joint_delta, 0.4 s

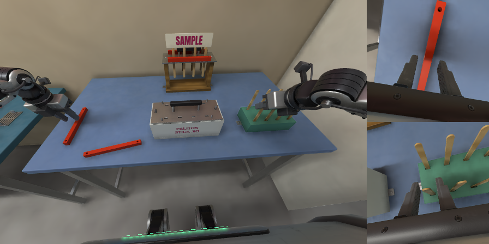R joints 56 85 -62 131 -125 61 53, 435 -327 134, 62 1 -79, 1 -100 0, 29. L joints 56 63 -53 77 -108 82 12, 504 458 51, 17 1 -99, 6 -100 0, 36. Torso joints 375. Base. Head -4 50. Camera 117 -5 444, 64 -4 -76, -7 -100 0

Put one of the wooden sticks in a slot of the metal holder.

R497503499503492495505471 L500500500501500500501500 B500500500
